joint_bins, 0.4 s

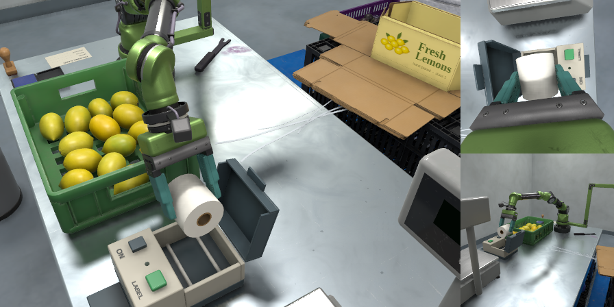R joints 2 60 -43 40 29 77 122, 659 -163 179, 47 1 -88, 6 -100 3, 71. Camera 1102 -344 701, -65 37 -67, 50 87 0

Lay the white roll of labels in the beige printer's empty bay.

132 144 130 122 132 122 141 165
